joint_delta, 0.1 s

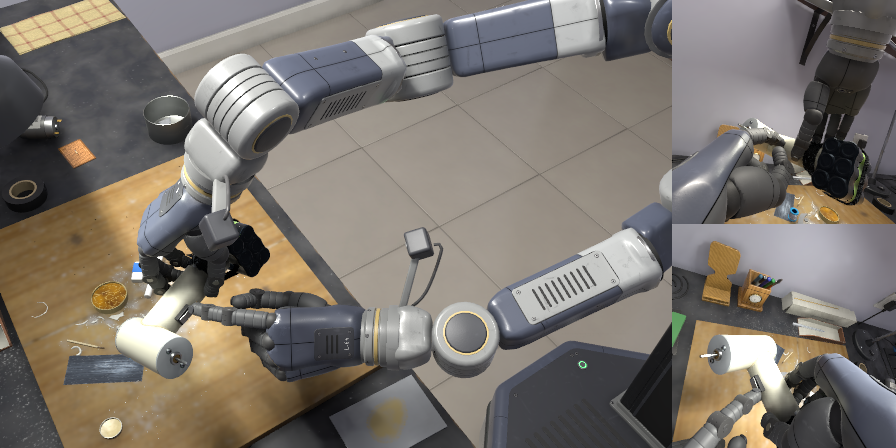R joints 31 76 -56 59 39 -93 46, 647 -297 193, -18 11 -98, 82 -52 -21, 27, tips 27 37 122, 20 85 126, 2 74 124, -14 65 123, -28 86 110. L joints -68 62 87 54 39 -28 -54, 612 -263 160, 27 -86 -42, -91 -9 -40, 0, tips 33 -78 94, 29 -113 119, 5 -41 64, -9 -38 59, -22 -37 55. Torso joints 525. Camera 776 155 802, -36 -55 -75, -84 55 1

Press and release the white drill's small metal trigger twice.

R500500502511507500495485t492526487i502475497m502485495r501492498l500500500 L501507504501453484532500t500500500i500507503m500500500r500500500l500500501
